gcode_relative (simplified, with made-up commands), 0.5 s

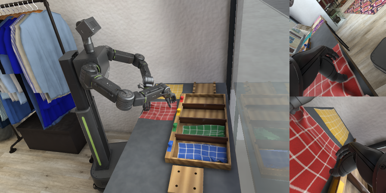R 557 -116 54, 17 -4 -98, 25 97 0, 44, tips 12 11 105, 18 67 106, 3 67 105, -11 68 102, -23 70 92. L 376 -68 21, 0 1 -100, 25 97 1, 58, tips 13 -4 104, 17 -74 106, 3 -75 105, -11 -75 102, -23 -77 91. Base. Camera 509 -1348 844, -9 87 -49, 99 2 -15

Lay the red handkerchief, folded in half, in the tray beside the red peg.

T1 G91 G1 X0.0 Y0.0 Z0.0 A0.0 B0.0 C0.0 S44.0
T2 G91 G1 X-0.4 Y-0.5 Z-6.6 A0.0 B0.0 C0.0 S57.8
